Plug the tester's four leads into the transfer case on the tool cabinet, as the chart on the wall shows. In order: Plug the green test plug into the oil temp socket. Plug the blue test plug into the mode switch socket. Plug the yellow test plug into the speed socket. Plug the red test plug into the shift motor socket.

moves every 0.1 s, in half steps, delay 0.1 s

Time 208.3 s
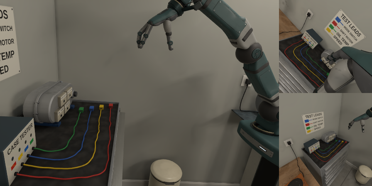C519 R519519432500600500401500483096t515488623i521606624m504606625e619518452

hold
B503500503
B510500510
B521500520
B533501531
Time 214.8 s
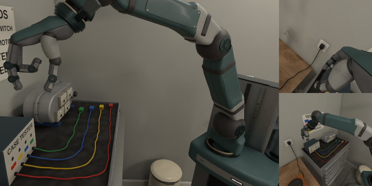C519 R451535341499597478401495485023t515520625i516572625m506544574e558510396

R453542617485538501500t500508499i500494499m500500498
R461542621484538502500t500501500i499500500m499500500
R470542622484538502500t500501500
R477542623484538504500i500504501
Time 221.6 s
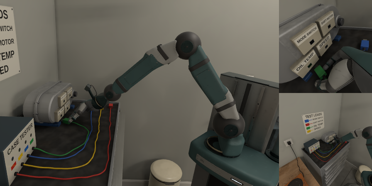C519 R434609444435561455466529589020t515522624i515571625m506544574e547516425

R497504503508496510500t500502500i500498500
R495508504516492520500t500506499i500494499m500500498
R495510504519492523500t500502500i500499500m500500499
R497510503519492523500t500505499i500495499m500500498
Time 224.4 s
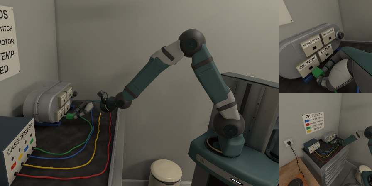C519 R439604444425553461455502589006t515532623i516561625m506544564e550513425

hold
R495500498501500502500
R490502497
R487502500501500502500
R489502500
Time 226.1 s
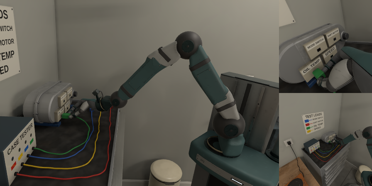C519 R433603444425552460454501589008t514529624i516560624m506544564e547515425

R483496519500506523500
R480496522498506524500
R477494523499504520500t505511499
R475492526499504515500
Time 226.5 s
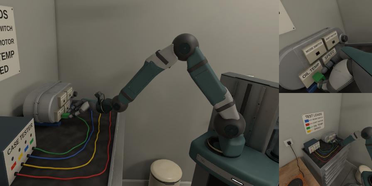C519 R432602446418542462456496590014t509523624i516559624m506544564e544518427

R477496523500504511500
hold
R485498516
hold
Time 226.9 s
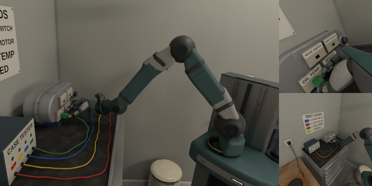C519 R430601447415537463458494590020t505516625i516559624m506544564e542519428

hold
R487498517
R491500512500502500500
R496506501502500493500
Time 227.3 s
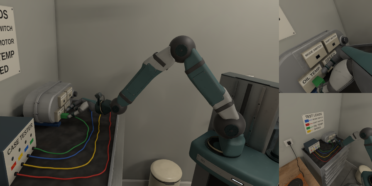C519 R430601447415537463458494590020t505516625i516559624m506544564e542519427

R504510492502498487500
R508512487500496483500
R509510488499498485500i500499500
R510506492498498490500
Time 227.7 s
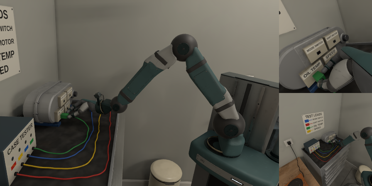C519 R432603445419544461455497589009t511528624i516559624m506544564e544517426

R507504495t503505499m500500501
R506502498t501500500i500501500m500501503
Rt500495500i500504500m500500504
Rt500494500i500504500m500499508
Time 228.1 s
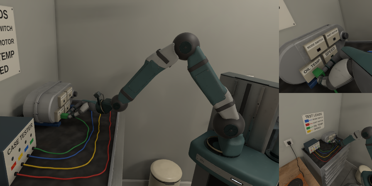C519 R433604444421547460455499589006t515533624i515563625m506544565e546516426

Rt500494500i500504500
hold
Ri500501500m500500502
hold
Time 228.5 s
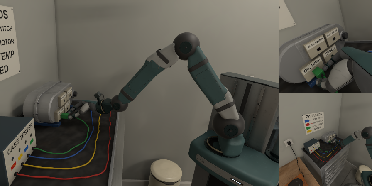C519 R433604443421547460455499589014t515526624i515568625m506543573e546516426

Rm500500501
R501500502
hold
R500500500500500500500
R503498501499500498500t500496500i500503500
R519484506497502492500
R540470515494504483500
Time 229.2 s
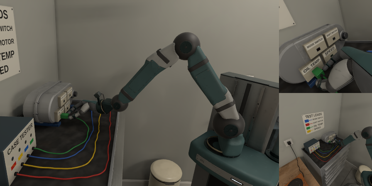C519 R434604444422548460455500589017t515524624i516569625m507543574e546516426

R557466539490510472500
R564474564488516466500
R560492589485522465500
R555506605485524469500
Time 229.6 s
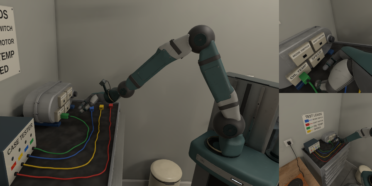C519 R445599453429560463464515592020t515522624i516571625m507543574e557509425

R551514611483526472500
R547514606485526476500
R538510586487520481500
R527508563491514486500
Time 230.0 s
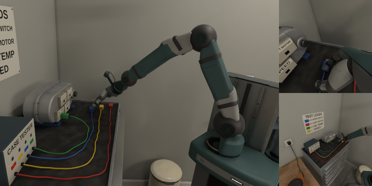C519 R455601474434568468485530594020t515522624i516571625m507543574e561508430

R517504534495508493500
hold
hold
R501500502
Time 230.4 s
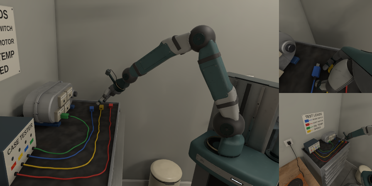C519 R458602480436570469491534594020t515522624i516571625m507543574e561509433

hold
hold
R482506515490506489500
R465516528480510480500
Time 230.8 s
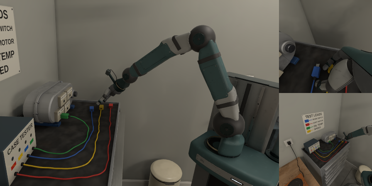C519 R458602480436570469492534594020t515522624i516571625m507543574e561509433

R464528524482508481500
R473532508492502490500
R469520490500492494500
R453508481504482494500
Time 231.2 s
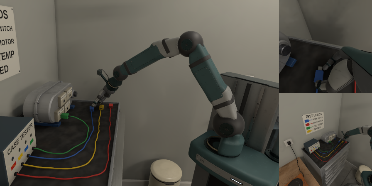C519 R451608484443574464500544590020t515522624i516571625m507543574e553515438

R439502473505476492500
R443500465507472489500
R456498454507470489500
R467498444509468488500
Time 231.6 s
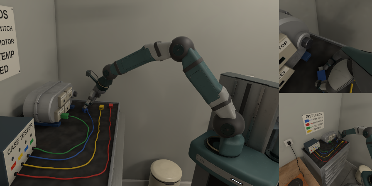C519 R441608477455579458486540590020t515522624i515571625m507543574e545520438

R478498440509466488500
R487500447507472489500
R506500481503492501500
R522500513501514515500
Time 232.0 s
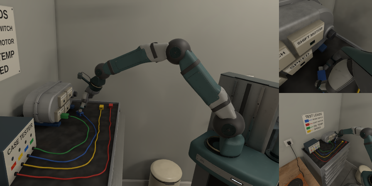C519 R438609467471584454471538588020t515522624i515571625m507543574e541523436

R528502518499524528500
R525504504498526535500
R519506493498522537500
R517504494497518533500
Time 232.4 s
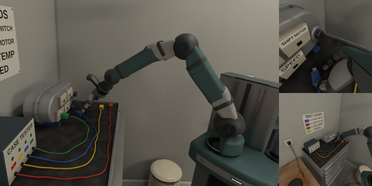C519 R442609469448575460478533592020t515522624i515571625m507543574e547517434

R510504498499512520500
hold
R500500500
hold
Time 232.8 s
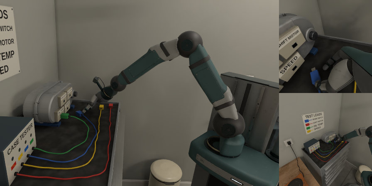C519 R443609469436568463480532593020t515522624i515571625m507543574e550515433

R499500498500500500500
R494500489500498500500
R489500481500496500500
R483500472501496504500
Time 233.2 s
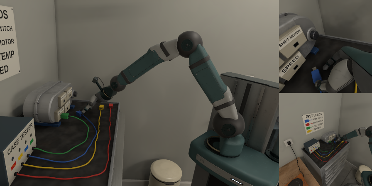C519 R442609467437568463480532593020t515522624i515571625m507543574e550515433

R480502469501496508500
R481502466500498511500
R483502466500498511500
R488500466500498511500
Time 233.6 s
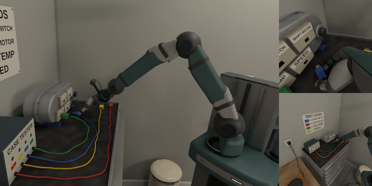C519 R438609461434564461476530592020t515522624i515571625m507543574e549515431

R489500470500498511500
R493500481
hold
hold
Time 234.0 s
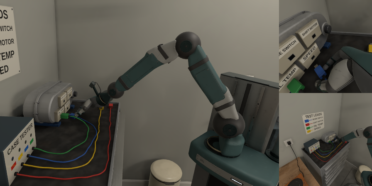C519 R437609457431560460473529592020t515522624i515571625m507543574e548516429

hold
R498504501510496509500t500501500i500499500
R495508504517492517500t500505499i500495499m500500498
R493512505522490520500t500501500i500499500m500501500
R493512505522492520500t500504500i500496500m500500499
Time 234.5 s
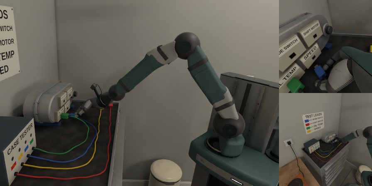C519 R436610457428559462469522592019t515523624i516570625m507543574e547516430

R497510503519492518500t500501501i499499501m500500501
R499508503519494517500i500498500
Ri499500500
Ri500501500
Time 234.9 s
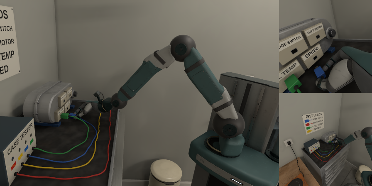C519 R435612458423554466462504592015t515526624i515567625m507543573e544519431

R500500500501500502500
Rt500505500i500496500
R500500500500500500500
Rt500505500
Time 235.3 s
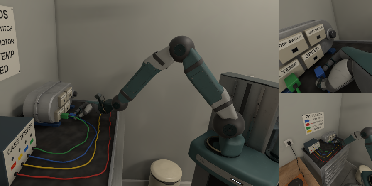C519 R435612458422553466461501592014t515526624i515567625m507543574e543520431

Rt500505500i500495500
Rt500503499i500497499
Rt500507498i501493498m500500498
Rt500508498i501492498m500500497
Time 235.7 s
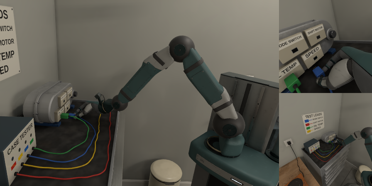C519 R435612458422553466461502592008t515530625i515563626m507543574e543520431

Rt500505499i501495499m500500497
Rt500504499i500496499m500500497
Rm500500497
hold
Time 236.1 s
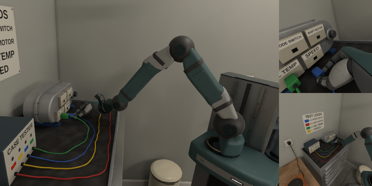C519 R435612458422554466461502592006t515531624i515561625m507543570e543520431

hold
R515494499
R527484499500502500500
R526460497
R516442496
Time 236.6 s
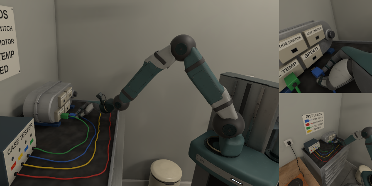C519 R437610458422554467462502592006t515531624i515561625m507543568e545518431

R506428494
R502426489500498500500
R498436482499496498500
R494454479499496498500
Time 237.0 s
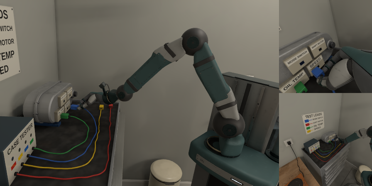C519 R440597457422553467461502592006t515531624i515561625m507543568e554511428

R494476483
R497490492500498500500
hold
hold
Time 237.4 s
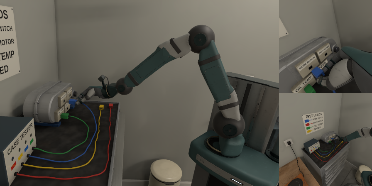C519 R439591454423554465460502592006t515531624i515561625m507543568e558509426

R493502498
R487502498
R485502501
R489500500
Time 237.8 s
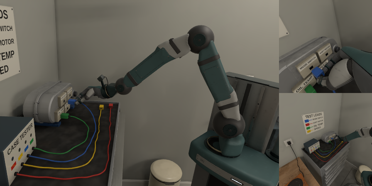C519 R438591453424554465459502591006t515531624i515561625m507543568e557509426

R491500499
R489498500500498500500
R489498504
R490496508499500498500
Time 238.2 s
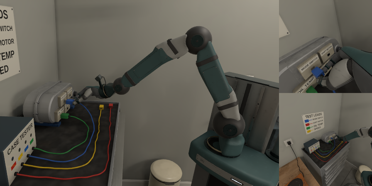C519 R435591453424554464459502591006t515531624i515561625m507543568e555510426

R490496508
R488496507500500500500
R489498504
Rt503507499i501497500m500501499
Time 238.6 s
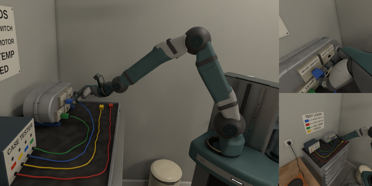C519 R434590454424555464459503591007t513530624i516560625m507543568e554511426

R495500504i500496499m500501498
Rt504509498i501496499
R495500504501500502500m500500498
R492498507500502511500t503509498m500500498
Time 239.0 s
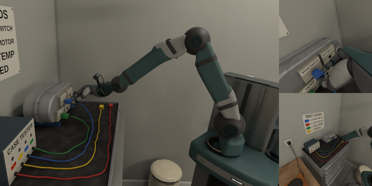C519 R433590454424555464459503591008t512529624i516559625m507544567e554511426

R488496513501504519500
R485496516501504525500
R482496519501504525500i500497499
R478496523500504523500
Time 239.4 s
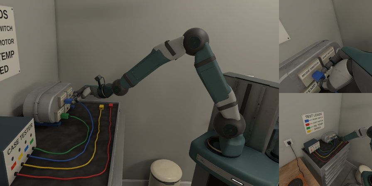C519 R433589455418547466461498592009t509527624i516557624m507544565e553512427

R475494526501504519500
R478496523500504513500
R482496519
R485498516499502504500
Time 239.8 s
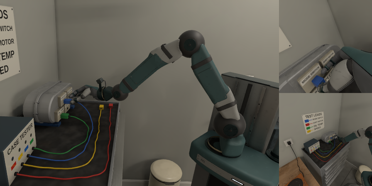C519 R431588457413537467463494593017t504518625i516556624m507544565e550514428

hold
hold
hold
R492502507501500496500
R499508498500498489500
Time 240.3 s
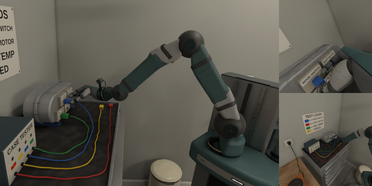C519 R431588457413537467463494593018t504517625i516556624m507544565e549514428

R505512492499498485500
R509512490499498485500
R511508494498498488500
R509506495
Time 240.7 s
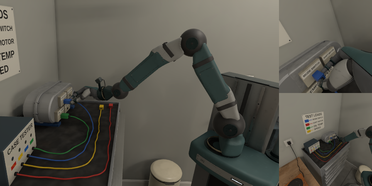C519 R432590455417545466461498592007t511529624i516558624m507544565e552513427

Rt502505499i500499500m500500502
R504502499t501498500i500503500m499501504
Rt500494500i499506500m499499504
Rt500494500i500506500m499499507
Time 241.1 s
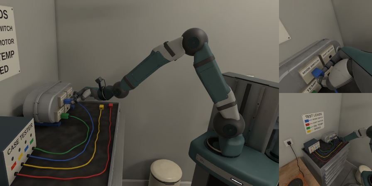C519 R433591454419546465460499592006t515532624i515562625m507544566e553512427

Rm500499506
hold
hold
hold
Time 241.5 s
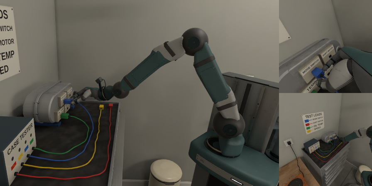C519 R433591454419547465460499592014t515526624i516568625m506543574e553512427

R501500502
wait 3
R517486505498502490500t500496500i499503500
R536472512495504481500
R558466530491508476500i500503500
